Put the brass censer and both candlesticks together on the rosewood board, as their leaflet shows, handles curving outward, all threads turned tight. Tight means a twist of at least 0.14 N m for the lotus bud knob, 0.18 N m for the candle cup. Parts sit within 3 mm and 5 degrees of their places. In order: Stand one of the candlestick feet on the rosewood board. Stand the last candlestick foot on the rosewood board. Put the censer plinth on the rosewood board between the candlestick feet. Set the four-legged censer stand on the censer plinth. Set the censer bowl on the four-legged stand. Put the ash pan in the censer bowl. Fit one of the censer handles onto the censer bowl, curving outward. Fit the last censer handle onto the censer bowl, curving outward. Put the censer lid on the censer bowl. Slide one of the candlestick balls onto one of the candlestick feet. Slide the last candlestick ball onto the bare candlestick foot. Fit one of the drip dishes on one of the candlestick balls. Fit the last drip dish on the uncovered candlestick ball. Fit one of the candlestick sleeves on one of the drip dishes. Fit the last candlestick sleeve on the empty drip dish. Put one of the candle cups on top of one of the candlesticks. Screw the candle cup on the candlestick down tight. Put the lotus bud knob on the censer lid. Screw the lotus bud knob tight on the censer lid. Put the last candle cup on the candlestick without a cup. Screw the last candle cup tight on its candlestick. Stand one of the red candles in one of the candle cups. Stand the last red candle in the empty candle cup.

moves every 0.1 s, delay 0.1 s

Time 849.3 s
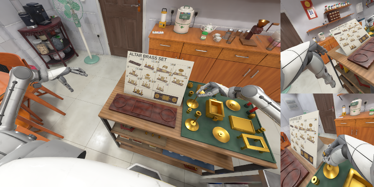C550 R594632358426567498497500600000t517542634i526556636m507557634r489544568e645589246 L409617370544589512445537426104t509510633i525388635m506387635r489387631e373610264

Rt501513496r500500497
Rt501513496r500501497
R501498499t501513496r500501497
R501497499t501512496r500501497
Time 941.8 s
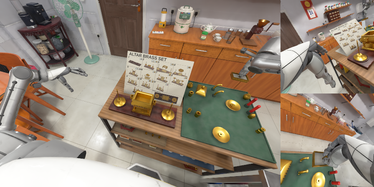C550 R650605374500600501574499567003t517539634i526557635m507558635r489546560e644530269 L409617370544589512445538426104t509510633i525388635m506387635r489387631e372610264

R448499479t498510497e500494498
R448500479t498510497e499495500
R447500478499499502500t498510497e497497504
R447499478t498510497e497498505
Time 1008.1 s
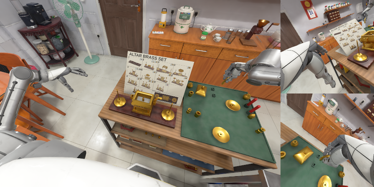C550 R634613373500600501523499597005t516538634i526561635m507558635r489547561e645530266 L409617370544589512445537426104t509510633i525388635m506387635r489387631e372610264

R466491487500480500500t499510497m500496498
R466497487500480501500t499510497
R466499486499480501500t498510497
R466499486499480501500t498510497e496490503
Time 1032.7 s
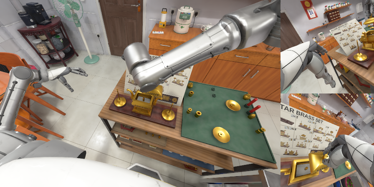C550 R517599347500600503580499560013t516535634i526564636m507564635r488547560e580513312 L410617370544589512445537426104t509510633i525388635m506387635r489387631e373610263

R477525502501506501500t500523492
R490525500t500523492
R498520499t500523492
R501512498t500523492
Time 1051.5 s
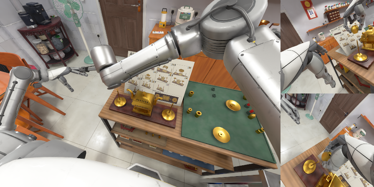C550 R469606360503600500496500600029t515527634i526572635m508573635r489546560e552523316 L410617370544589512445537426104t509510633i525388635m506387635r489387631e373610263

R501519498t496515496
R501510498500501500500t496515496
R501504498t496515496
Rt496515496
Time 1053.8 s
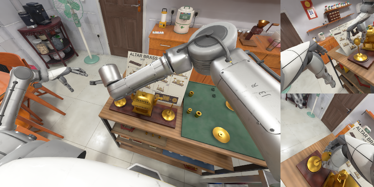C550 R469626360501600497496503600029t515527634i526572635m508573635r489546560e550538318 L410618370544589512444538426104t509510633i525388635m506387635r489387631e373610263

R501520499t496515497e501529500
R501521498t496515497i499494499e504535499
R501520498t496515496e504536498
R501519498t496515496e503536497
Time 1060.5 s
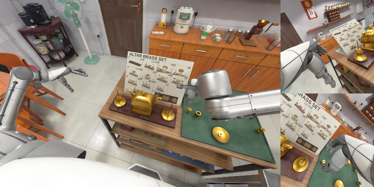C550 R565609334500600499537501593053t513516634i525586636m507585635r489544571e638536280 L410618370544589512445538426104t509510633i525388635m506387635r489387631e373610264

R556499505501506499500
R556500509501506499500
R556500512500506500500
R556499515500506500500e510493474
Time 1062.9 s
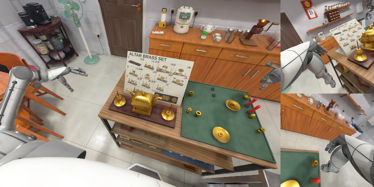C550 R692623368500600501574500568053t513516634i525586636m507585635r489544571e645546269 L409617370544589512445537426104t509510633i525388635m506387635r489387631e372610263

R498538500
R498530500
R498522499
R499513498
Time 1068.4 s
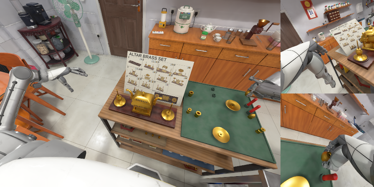C550 R683641367502600502571498571029t515527634i526572636m507572635r489547560e646554266 L409617370544589512445537426104t509510633i525388635m506387635r489387631e372610263

R446487486500490501500t501514497
R445487486499490501500t501514497
R445486486499490502500t501514497
R445486486499490502500t501514497
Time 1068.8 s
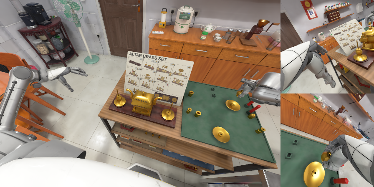C550 R663637362502600502562498579029t515527634i526572636m507572635r489547560e650549259 L409617370544589512445538426104t509510633i525388635m506387635r489387631e372610264

R445487486499490501500t501514497e503489494
R445487486499490501500t501514497e502488497
R444487486499490501500t501514497i498491498e500491499 Le500498501
R445486486499491501500t501514497e499493502
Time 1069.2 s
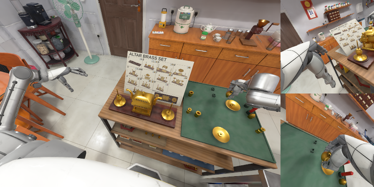C550 R640632357501600501550498587029t515527634i526572636m507572635r489547560e651545255 L409617370544589512445537426104t509510633i525388635m506387635r489387631e372610264

R445487486499491501500t501514497e498494505
R445486487499490501500t501514497
R445487486499490501500t501514497
R445486486500490501500t501514497
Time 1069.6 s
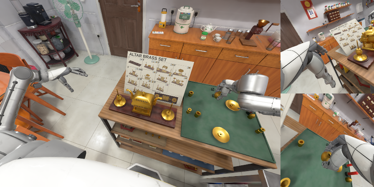C550 R616627351500600501538499593029t515527634i526572636m507572635r489547560e651543256 L409618370544589512445537426104t509510633i525388635m506387635r489387631e372610264

R446487486499490501500t501514497e495497514
R446487486499490501500t501514497e491495519
R445487486499490501500t501514497
R445487486499490501500t501514496
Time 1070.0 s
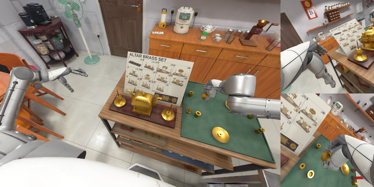C550 R593621346500600501524499597029t515527634i526572636m507571635r489547560e649542262 L409618370544589512445537426104t509510633i525388635m506387635r489387631e372610264

R446485487499490501500t501514496
R446486486499491501500t500514497e483496529
R446487486500491501500t500514497i499490497e480496531
R448487487500491500500t500514497
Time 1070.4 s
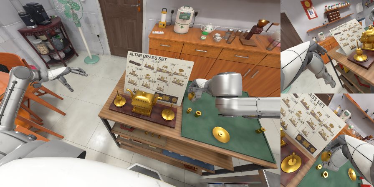C550 R567614340499600500509500600029t515527634i526572636m507571635r489547560e641541275 L410617370544589512445537426104t509510633i525388635m506387635r489387631e372609264

R452488487499491500500t500514497
R463494489499493501500t500515496
R477502493500496501500t500515497i498491498
R490507496500498500500t500515497
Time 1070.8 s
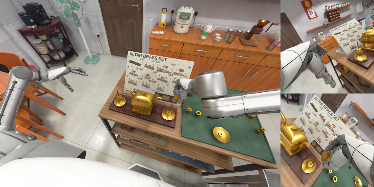C550 R550611336499600499498501600029t515526634i526571635m507571635r489547560e635541284 L410617370544589512445537426104t509510633i525388635m506387635r489387631e373609264

R498506498500499500500t500515497
Rt500515496
Rt500515496
Rt500515496
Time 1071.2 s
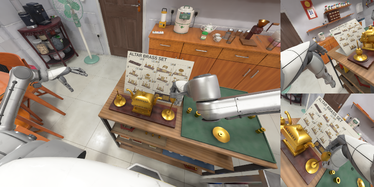C550 R547614335499600499497501600029t515527634i526572636m507571635r489547560e633543286 L410617370544589512445537426104t509510633i525388635m506387635r489387631e372609264

Rt500514496
Rt500514496
Rt500515496
Rt500515497
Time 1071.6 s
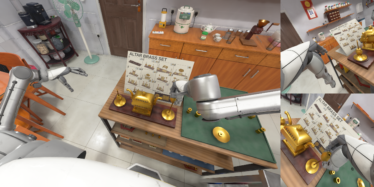C550 R547614335499600499497501600029t515527633i526572636m507571635r489547560e633543286 L410617370544589512445537426104t509510633i525388635m506387635r489387631e372609264

Rt500514497
Rt500514497
R501501498t500515496
R501504497501500501500t500515496
R501505496t500515496
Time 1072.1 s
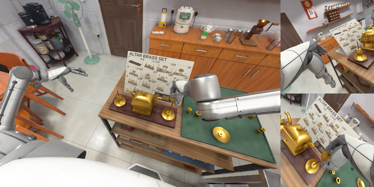C550 R547614335499600499497501600029t515527634i526572636m507571635r489547560e633544286 L410617370544589512445538426104t509510633i525388635m506387635r489387631e372609264

R501505497501500501500t500514497
R501505498t500514497
R501506499t500514497e499501501
R500510499t500515496e498506502
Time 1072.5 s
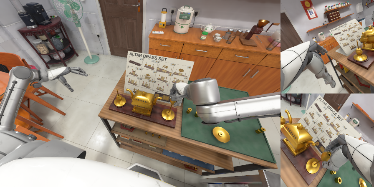C550 R547616335498600500496499600029t515527634i525572636m507571635r489547560e634547285 L410617370544589512445537426104t509510633i525388635m506387635r489387631e372609264

R500515498t500514497m500496499e498514501
R501520498t500514497e499517500
R501521498t500514497i499490497
R500522498t500514497m500495498
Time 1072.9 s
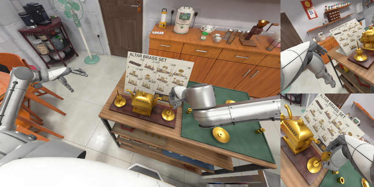C550 R547624335498600500497500600028t515527634i525572636m507571635r489547560e634552285 L410618370544589512445538426104t509510633i525388635m506387635r489387631e373610264

R500521499t500514497
R500522498t500514497
R500522498t500514496
R501520498t500514496e497513500
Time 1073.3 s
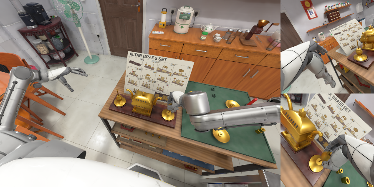C550 R547633335498600500497500600028t515527634i526571636m507571635r489547560e633560285 L410617370544589512445537426104t509510633i525388635m506387635r489387631e372609264

R501518498t500514497
R500514499t499513497
R500510499t499514497
R501506498t499514497
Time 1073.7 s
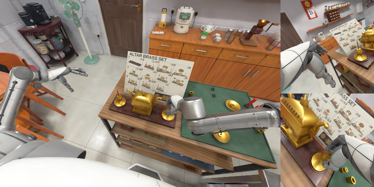C550 R547641335498600500496500600028t515527634i526571636m507571635r489547560e632565285 L410617370544589512445537426104t509510633i525388635m506387635r489387631e372609264

R501503498t499514497
R501502499t499514497
Rt499514497
Rt499514497m500496499
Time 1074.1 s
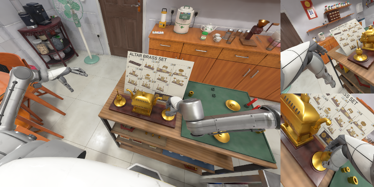C550 R547643335497600500496500600028t515527634i526571636m507571635r489547560e632567284 L410617370544589512445537426104t509510633i525388635m506387635r489387631e372609264

Rt499514497
Rt499514497
Rt499514496
Rt499514496
Rt500507499i499495499m500498500
Rt500500501i500499500m500499500
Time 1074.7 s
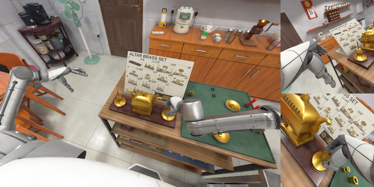C550 R547644335497600500496500600028t515527634i526571636m507571635r489547560e632567284 L410617370544589512445537426104t509510633i525388635m506387635r489387631e373609264

R500499498t500499500i500501500m500501500
hold
Rt500500499i500501500m500501500
Rt500499500i500501500m500501500
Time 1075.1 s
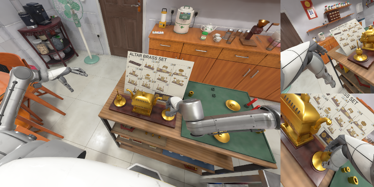C550 R547644335497600500497499600031t514525634i526573636m507573635r489547560e631567284 L410617370544589512445537426104t509510633i525388635m506387635r489387631e372609264

Rt499495500i500505500m500506500
Rt499493500i499509499m500511499r500498505
Rt499495500i499507499m500508499r501497507
Rt500498500m500504500r500498508
Rr500499506
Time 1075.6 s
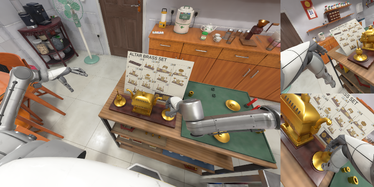C550 R547643335497600500496499600046t513519634i526581635m507582635r489544564e632567285 L410617370544589512445538426104t509510633i525388635m506387635r489387631e373609264

R501499499t500501500r500500504
R501496499m500499500
R501491499
R501483499
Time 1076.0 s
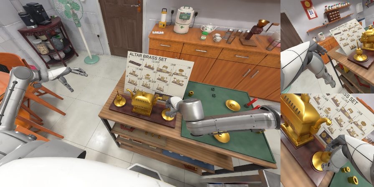C550 R547643335497600500497499600046t514520634i525582635m507582635r489544571e632566284 L410617370544589512445537426104t509510633i525388635m506387635r489387631e373609264

R500475498e503480503
R500469499e501474505
R500465499
R501463499
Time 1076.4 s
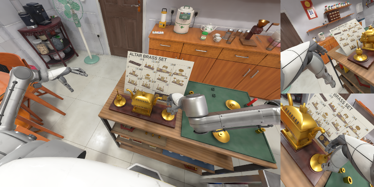C550 R547634335497600501497499600046t514520634i525582635m507582635r489544571e633560285 L410617370544589512445538426104t509510633i525388635m506387635r489387631e372609264

R501466498
R501472499
R500480499e500482501
R500488499e499487502
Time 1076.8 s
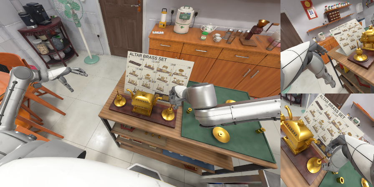C550 R547620335497600501497499600046t514520634i525582635m507582635r489544571e634550285 L410617370544589512445538426104t509510633i525388635m506387635r489387631e373609264

R501493499
hold
hold
hold
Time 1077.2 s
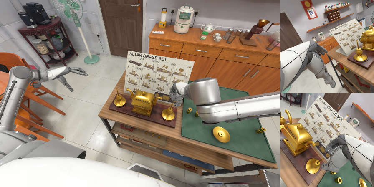C550 R547616335497600501496499600046t514520634i525582635m507582635r489544571e634545285 L410617370544589512445537426104t509510633i525388635m506387635r489387631e372609264

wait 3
Rt500499500i500501501
Rt499493502i500509503m500505501r500499506
Rt497482501i500520502m500515501r499502528
Rt496475500i499522500m500525501r498523552
Rt497478497i499520497m500525499r497562552
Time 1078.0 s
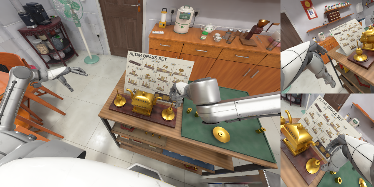C550 R547616335497600500496499600061t512512635i525592638m507587636r489542581e634545285 L410617370544589512445537426104t509510633i525388635m506387635r489387631e372609264

Rt498487498r500561531
Rr502545507
Rr502519498
hold
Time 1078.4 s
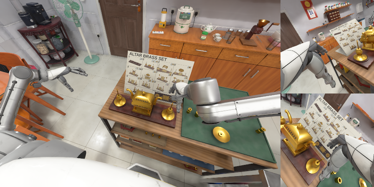C550 R547616335497600500496499600104t509490633i525612635m507612635r488605633e634545285 L410617370544589512445537426104t509510633i525388635m506387635r489387631e372609264

R505500496500499500500t500503500i500497500m500497500r500499499
R514501492500497500500t500507501i500495501m500498500
R526503487500494500500t500502500i500497500r500499500
R537505482500492500500m500498500r500499500
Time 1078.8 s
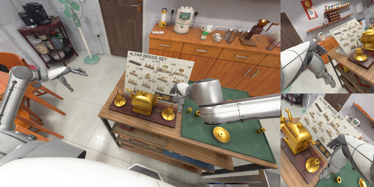C550 R551616333498600500493500600098t509495634i524608635m507610635r489610631e639545279 L410617370544589512445538426104t509510633i525388635m506387635r489387631e373609264

R544506479500491500500t500498500e532492449
R547506478501490500500e530488443
R547507477501490500500e525486442
R547508477500490500500
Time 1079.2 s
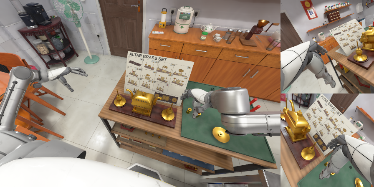C550 R567619326498600501481499598099t509493634i524608635m507609635r489609631e649543262 L410617370544589512445538426104t509510633i525388635m506387635r489387631e372609264

R547506478500490500500
R548507477500490500500
R548507478500490500500
R548507478500490500500
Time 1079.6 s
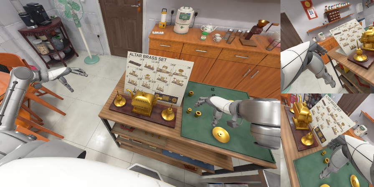C550 R587623317498600501466498594099t509493634i524608635m507608635r489609631e656537237 L410618370544589512445538426104t509510633i525388635m506387635r489387631e372610264

R547509479500491500500
R544514479500491500500
R538520482500492499500
R529525486500494499500
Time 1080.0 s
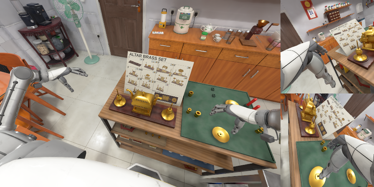C550 R608628307498600502452498588099t509493634i524608635m507608635r489609631e656529220 L410618370544589512445538426104t509510633i525388635m506387635r489387631e372610264

R519529490499496500500
R511532494499498500500
R505528497500499499500
R501521497
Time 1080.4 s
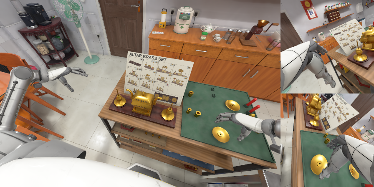C550 R615639304498600501447498585099t509493634i524608635m507608635r489609631e656533221 L410618370544589512445537426104t509510633i525388635m506387635r489387631e372610264

R500512498
R500506499
hold
hold
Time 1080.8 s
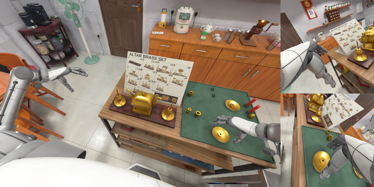C550 R616646303499600501447499585099t509493634i524608635m507608635r489609631e657539221 L409618370544589512445537426104t509510633i525388635m506387635r489387631e372610264

R500500499
hold
hold
hold
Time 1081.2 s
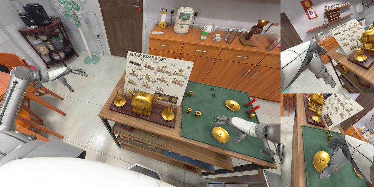C550 R616646303499600501447499585099t509493634i524608635m507608635r489609631e657540221 L410618370544589512445537426104t509510633i525388635m506387635r489387631e372610264

hold
hold
R499499500
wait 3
R500508499
R500516500
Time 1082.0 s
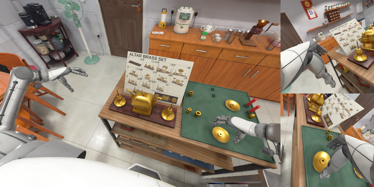C550 R616646303499600501447499585099t509493634i524608635m507608635r489609631e657540221 L410618370544589512445537426104t509510633i525388635m506387635r489387631e372610264

R500518500
R500514499
R500511499
R500509499
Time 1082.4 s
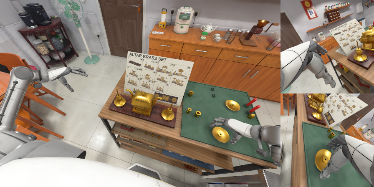C550 R616653304499600501447499585099t509493634i524608635m507608635r489609631e657546222 L409618370544589512445537426104t509510633i525388635m506387635r489387631e372610264

R500506499
R500503499
hold
hold
